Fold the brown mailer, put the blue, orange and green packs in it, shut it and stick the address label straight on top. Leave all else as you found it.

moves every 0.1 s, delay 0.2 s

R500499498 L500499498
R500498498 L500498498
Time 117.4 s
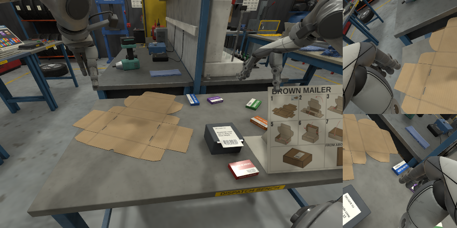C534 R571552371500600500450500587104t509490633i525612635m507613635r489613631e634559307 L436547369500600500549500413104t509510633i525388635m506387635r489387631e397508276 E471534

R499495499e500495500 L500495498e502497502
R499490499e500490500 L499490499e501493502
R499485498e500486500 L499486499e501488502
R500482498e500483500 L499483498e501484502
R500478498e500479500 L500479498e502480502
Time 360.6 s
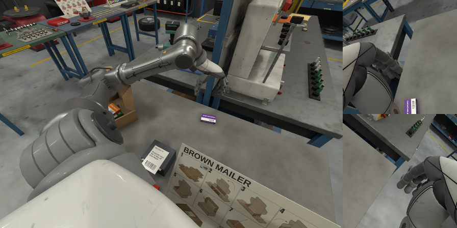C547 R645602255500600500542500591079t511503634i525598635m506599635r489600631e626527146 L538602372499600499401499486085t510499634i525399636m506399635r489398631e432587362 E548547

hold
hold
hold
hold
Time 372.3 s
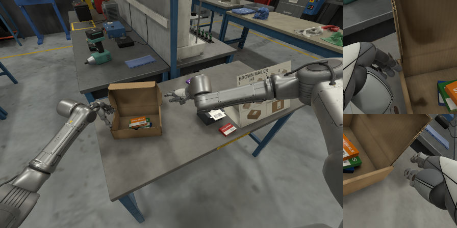C547 R507642390500600500442500581039t530605601i528654604m505665610r481656605e597560333 L417656387543590506523495403094t510505634i525394636m506395635r489393631e389622272 E492546

R481499489500508500500 Lt500492500i500501500m500499500
R479500490500507500500 Lt500495500i500499500m500497500
R479499492500506500500 Lt500497500i500498500
R479500493 Lt500498501
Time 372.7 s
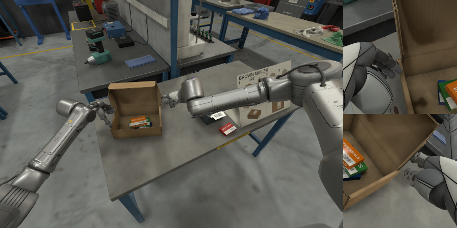C547 R500641385500600500450500587039t530605601i528654604m505665610r481656605e593563335 L417655388543590506523495403087t510501634i525398636m506398635r489393631e388622273 E492546

R479499496500501500500i501500500 Lt500499500i500497499m500499500
R478499498500501500500 Lt500499500i500497499m500499500
R478499500500502500500i502500500 Lt500499500i500497500
R478499500500502500500e477502506 Lt500499500m500499500
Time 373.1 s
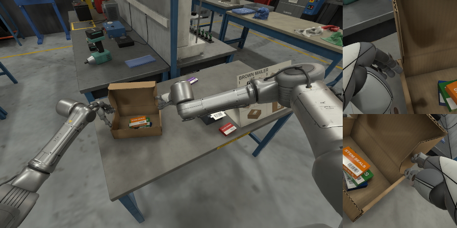C547 R492641382500600500456500590039t530605601i528654605m505665610r481656605e587566337 L417655388543590506523495403089t510502634i525398636m506396635r489394631e389622273 E492546

R479500502500503500500i502501500e475502506 Li500498500
R478500502501504500500i502501500e475503505 Lt500500501
R478499504501505500500i500500501
R479499506500506500500i499499500m502501498
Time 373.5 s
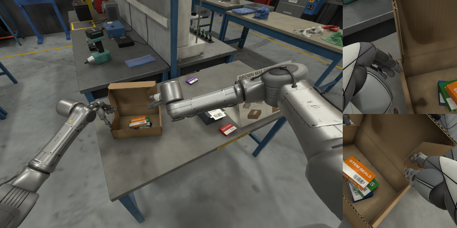C547 R483641382500600499459500591039t530605601i529655604m503665611r481656605e578567339 L417655388543590506523495403091t510503634i525395636m506395635r489394631e389622272 E492546

R481499509500507500500i499501499
R484499512500507500500i500502497m503502497 Lt500495500i500502500m500501500
R487499515501505500500i500502498 Lt500490501i500505501m500503500
R492499512i500502497 Lt500489501
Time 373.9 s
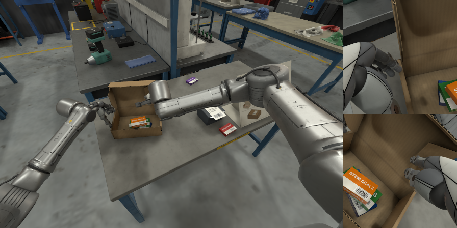C547 R474641385500600499467500595038t530605601i529654607m504664611r481656605e567569341 L417655388543590505523495403091t510502635i525395636m506395635r489394631e389622273 E492546

Rm502503498 Lt500492501i500504501m500501500
Ri500501499 Lt500495500i500502500m500499500
Ri500499501 Lt500497500i500501500m500498500
Rm500500499 Lt500499500i500499500
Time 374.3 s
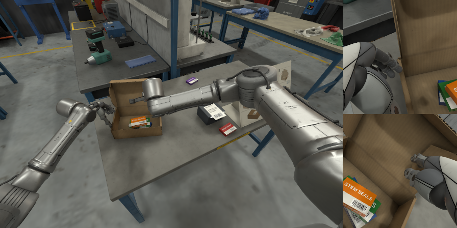C547 R470641389500600500472500596039t530605601i529656603m505664611r481656605e562570341 L417655387543590506523495403089t510502634i525396636m506397635r489393631e389622273 E492546

R502500488i500499501m500499501 Lt500499500
R503500470m500500499e509501499 Lm500499500
R505500457m500503496e511501499 Lt500499500
R505500453e509502499 Lt500499500
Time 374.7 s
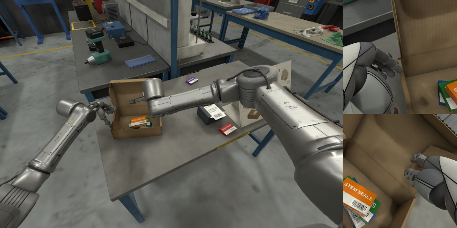C547 R470641388500600501472499596039t530605601i529655604m506665611r481656605e563570341 L417655388543590506523495403090t510503634i525396636m506395635r489393631e389622273 E492546

R509500456m499503496 Lt500500501i500498499
R513499460499501499500m499500499
R526495473499502499500m499499502
R541492487498504499500m500498502e535491495
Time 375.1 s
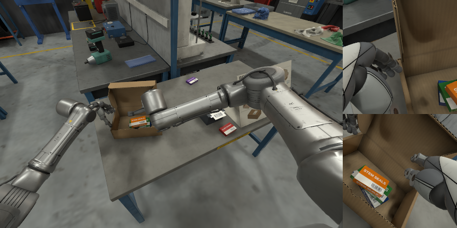C547 R472641371499600501472499596041t530605601i529656604m506667608r481656605e568571340 L417655388543590506523495403091t510503634i525396636m506395635r489394631e389622273 E492546

R552489496499505500500m500499502e544486492 L501497497t500496500i500502501
R555488499499506500500m500499501 L499487497t500494500i500503501m500501500
R540490499 L492475498t500494500
R519495499499502499500 L483468497t499505499i500498500m500499500
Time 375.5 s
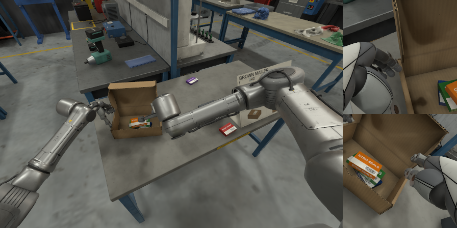C547 R489638363499600501477499597040t530605601i529656604m505666610r481656605e586568337 L417655387543590505523495403089t510501635i525395636m506395635r489394631e388622272 E492546

R504499498 L480465493500500502500i500497499
R500500499 L486473491500501503500
L495485494
hold
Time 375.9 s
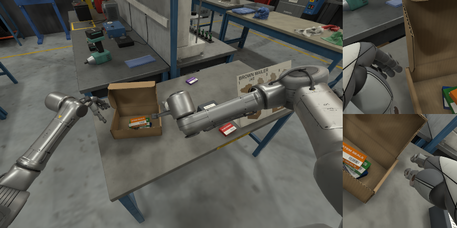C547 R497636364499600500480500598040t530605601i529656604m505666610r481656605e590567335 L412644386542590506523496403091t510502634i525395636m506394635r489394631e383618272 E492546

hold
hold
hold
Li500499500
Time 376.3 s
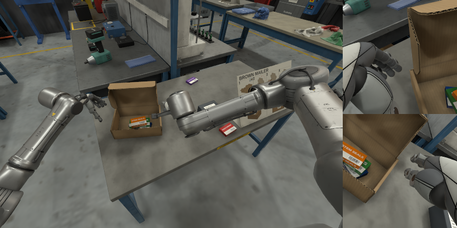C547 R497636364500600500480500598040t530605601i529656604m505666610r481656605e590566335 L410640384540591506523496403094t510504634i525394635m506394635r489393631e381617271 E492546

Lt501492502i501492498m500497500r500499500
Lt505467503i505474490m500483498r499491498
Lt511433495i508461479m500461491r495472491
Lt514422483i510462474m500451481r490462483
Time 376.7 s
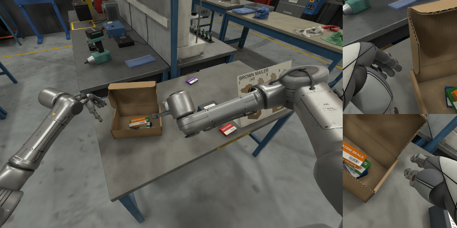C547 R497636364500600500480500598040t530605601i529656604m505666610r481656605e590566335 L410641384541591506523496403094t510503634i525392635m506393635r489393631e382617271 E492546

Li507473475m500460478r488460475
Lt506471487i504486484m500476481r491474478
Lm500487486r496486485
Lt501495498
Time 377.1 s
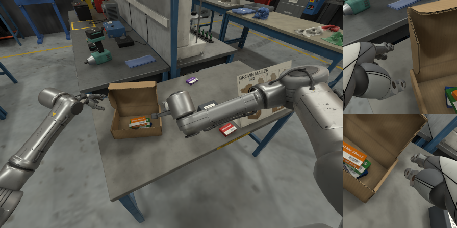C547 R497636364500600500480500598040t530605601i529656604m505666610r481656605e590566335 L410641384541591506523496403064t523426625i535349609m507343619r480355616e382617271 E492546

Lt501494496
Rt498492508i499495505m500498502
Rt491464527i499487513m501488511r501495506
Rt485426536i497472524m501473519r504484515
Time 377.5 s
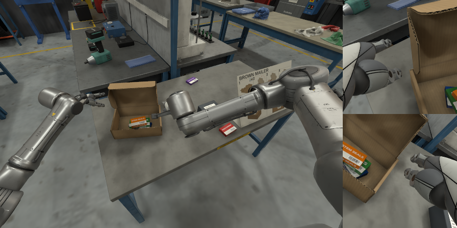C547 R497636364500600500480500598040t530605601i529656604m505666610r481656605e590566335 L410641384541591506523496403062t525415619i536344603m507331605r475341601e382617271 E492546

Rt482403526i497464525m502459521r506474519
Rt486417508m501464515r506471518
Ri499482508m501477507r504473512
Rt497478495m500487502
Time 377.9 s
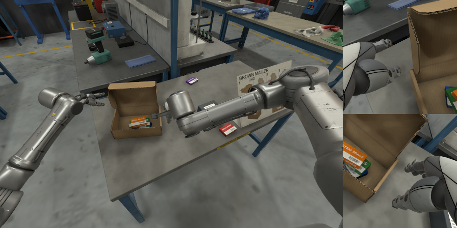C547 R497636364500600500480500598078t517541637i526630627m506639629r484642619e590566335 L410641384541591506523496403059t526412616i536344603m507330605r475341601e382617271 E492546

Rr501490503
R501499500500500501500t500501500i500496501m500495500r500495501 L500496498500500501500
R502500509499503506500t501505501i500494501m500494500r500493500 L500479494500501505500
R502501519498506513500 L500458489500503509500
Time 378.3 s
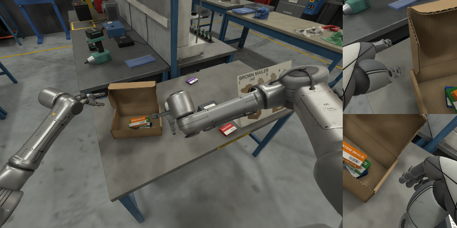C547 R497636364500600500480500598104t509491633i525612635m507614635r488615631e590566335 L410641384541591506523496403059t526412616i536344603m507330605r475341601e382617271 E492546

R503502524497508517500m500495500r500495500 L500445486499504512500
R503503525497509518500t500505501i499497501m500499500 L501443485499504513500
R502503526497509518500t500499500i499500500m500499500 L507448489498503513500
R501504527498508517500t500503500i500498500m500499500e510516491 L516455494498503512500
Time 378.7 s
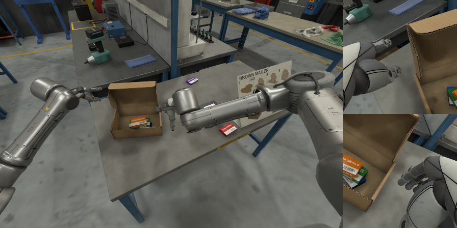C547 R497637370486599497487501599095t510496634i525606636m507608635r488608631e595570333 L410628381531595505520498402059t526412616i536344603m507330605r476341601e377611273 E492546

R500505530499507515500t500508501i500495500m500497500e504515494 L529464502498503511500
R498507532499506513500t500516501i500492501m500495500e497516497 L540473508499504510500
R494511536499504508500t499497499i500502500m500499500e486513503 L548479513499503509500
R491512538500502504500i500506499m500502500e477509508 L552483515499503508500
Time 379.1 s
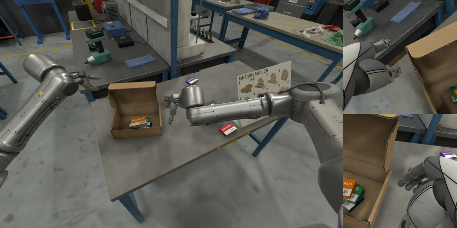C547 R496638381464593496498503600089t510499635i525603636m506606635r488607631e599576330 L415610379515599502517500401059t526412616i537344603m507330605r476341601e376601282 E492546

R492508527 L550488518499502507500
L547493521500502506500
L541499525
R500498498t500499500 L535504527
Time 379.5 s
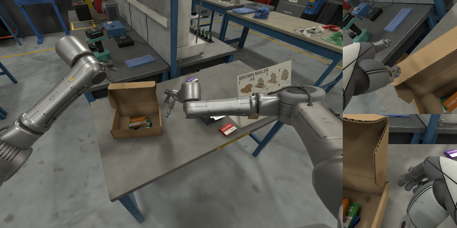C547 R492643395457590496501505600092t510498634i525606635m507606635r488607631e593579331 L434603385503600500513499401059t526412616i537344603m507330605r476341601e388595297 E492546

L521505519
L507502508
L499500500
hold
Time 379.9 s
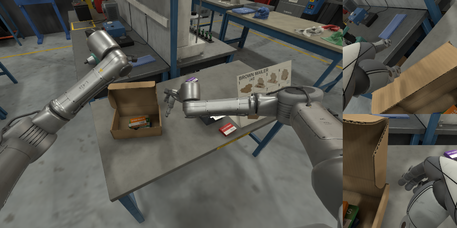C547 R492643395456590496501504600094t510496634i525606635m507606635r488607631e592580331 L448604396500600499512499401059t526412616i537344603m507330605r476341601e400591307 E492546

hold
hold
hold
R501500500 L499499498
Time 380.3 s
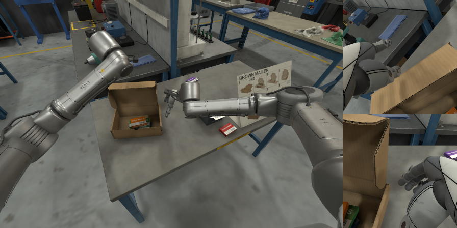C547 R492643395457590497501504600094t510496634i525606635m507606635r488607631e592580331 L448604396500600500512500401059t526412616i537344603m507330605r476341601e401591307 E492546

hold
hold
hold
R492508497 L500510498
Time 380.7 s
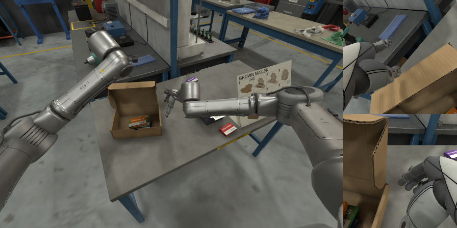C547 R492643396457590496501504600094t510496634i525606635m507606635r488607631e592580331 L448604395500600500512500401059t526412616i537344603m507330605r476341601e400592306 E492546

R485517496 L501521497
R482522496 L500528497
R485519497 L500526498
R491516497 L501527497500501500500
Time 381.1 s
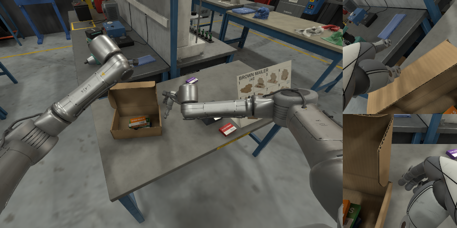C547 R489647395456590496501505600094t510496634i525606635m507606635r488607631e589583331 L448609395500600500512500401059t526412616i537344603m507330605r476341601e400594305 E492546

R496512498 L502526496e499511493
R499511498 L501526492
R500511499e495506499 L501524487
R500507499e496503500 L502518479
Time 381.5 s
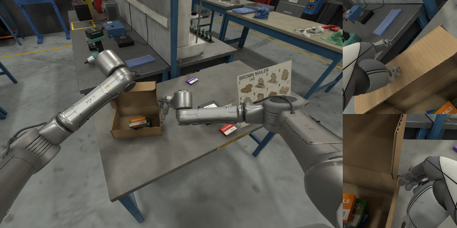C547 R485654394457590496501504600094t510496634i525606635m507606635r488607631e585589331 L448620394500600500511500401058t527411615i537344603m507330605r476341601e400600302 E492546

Re497502500 L503511472
L503507468t499503502i501498497
L502508467
Rt500502500 L502509468i501499498
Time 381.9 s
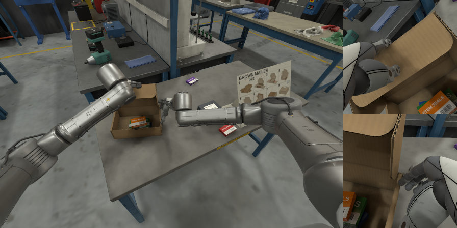C547 R485656395456590496501505600095t510495634i525607635m507606635r488607631e584589331 L449627387500600501511501401058t527411615i536343602m507330605r476341601e398606297 E492546

Ri500499500 L503511469i500499498
L503515471i500499498
L503519474i500499498
Rt500503501i500499501 L502524480
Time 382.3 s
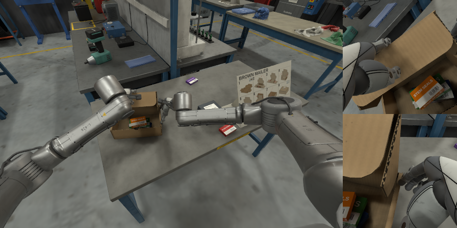C547 R485656395456590496501505600095t510495633i525607635m507606635r488607631e584589331 L450630375500600501511501401061t526413617i537342601m507330605r476341601e394612290 E492546

L501528486
L500531492i500499497e499510488
L500532496t500499500i500499497e500509490
L499528499i500498495e501508492
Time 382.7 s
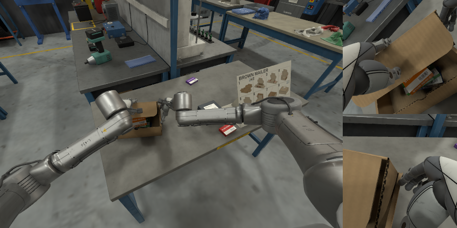C547 R485656395456590496501505600095t510495634i525606636m507606635r488607631e584589331 L451641366500600501511501401062t526414618i537343601m507330605r476341601e393619281 E492546

Rt500503501 L499524499t501497499i500497494e503507494
L499513499t501497498i501496492
L500506499t500498499i501496492
Rt500502500i500501500 L500501500t501498498i501497492
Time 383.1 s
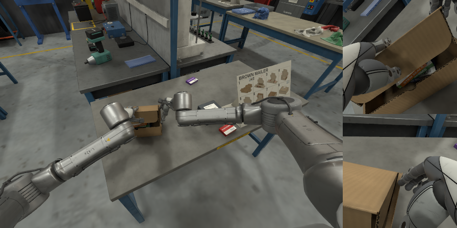C547 R485656395456590496501505600095t510495634i525606636m507606635r488607631e584589331 L451650366500600501511501401062t526414618i537342601m507330605r476341601e393621279 E492546

Rt500506501i500498500m500498500 Lt501498498i501497493
Rt500511501i500495501m500496500 Lt501497497i500501500
Rt500515502i500493501 L500501499i499503505
Rt500513501 L500504496i499504508m499500501r499501502
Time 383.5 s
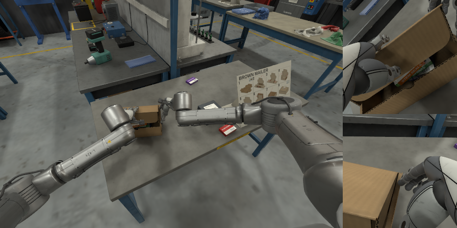C547 R485656395456590496501505600095t510495634i525606636m507606635r488607631e584589331 L451651366500600501511501401062t526413617i538339594m507330605r475340600e393622278 E492546

Rt500509501i500496500m500501500 L501509491
Rt500506500i500499500 L501510487
Rt500503500m500502500 L501509485t500499499i500503504m500502503r500502504
Rt500502500i500501500 L501509485
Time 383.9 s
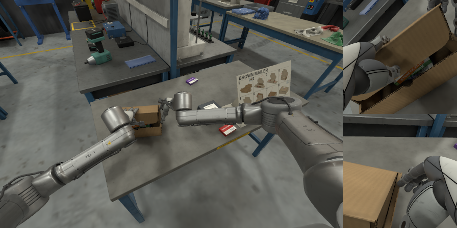C547 R485656395456590496501505600089t510498634i525603636m506603635r488607631e584589331 L451653364500600501511501401060t526411616i537341598m506329604r475339599e393623276 E492546

Rm500501500 L501511487i500502503
Rt500501501m500501500 L501514490t500501501m500502502
R499503499i500502499 L500516493
R500496499t500500501m500501500 L500517495i500500499
